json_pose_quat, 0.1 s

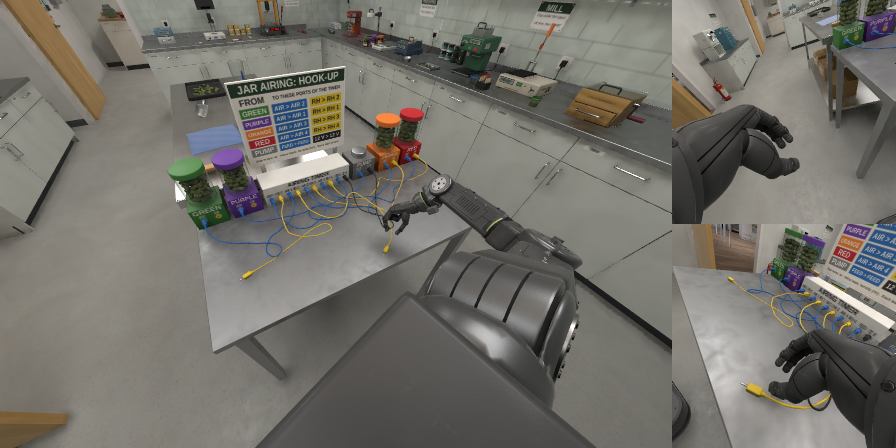R 345 -522 88, -11 37 -92, 95 31 1, 21, tips 12 23 104, 20 56 105, 5 56 105, -8 34 56, -18 33 50. L 335 400 141, 3 -37 -93, -100 -8 0, 21, tips 12 -22 105, 20 -56 106, 5 -56 105, -8 -34 56, -18 -33 50. Base. Head -42 48. Camera 110 -54 661, 50 -45 -74, -67 -74 0
{"right": {"position": [0.345, -0.522, 0.088], "rotation": [0.158, -0.576, -0.793, -0.119], "gripper": 0.021, "thumb": [0.012, 0.023, 0.104], "index": [0.020, 0.056, 0.105], "middle": [0.005, 0.056, 0.105], "ring": [-0.008, 0.034, 0.056], "little": [-0.018, 0.033, 0.050]}, "left": {"position": [0.335, 0.400, 0.141], "rotation": [0.128, 0.723, -0.664, 0.141], "gripper": 0.021, "thumb": [0.012, -0.022, 0.105], "index": [0.020, -0.056, 0.106], "middle": [0.005, -0.056, 0.105], "ring": [-0.008, -0.034, 0.056], "little": [-0.018, -0.033, 0.050]}, "base": [0.000, 0.000, 0.000], "head": [-0.734, 0.838]}

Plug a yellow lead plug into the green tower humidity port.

{"right": {"position": [0.343, -0.524, 0.073], "rotation": [0.155, -0.572, -0.797, -0.112], "thumb": [0.013, 0.023, 0.104], "ring": [-0.009, 0.034, 0.055]}, "left": {"position": [0.335, 0.400, 0.140], "index": [0.019, -0.056, 0.106], "ring": [-0.008, -0.034, 0.055], "little": [-0.017, -0.033, 0.049]}}
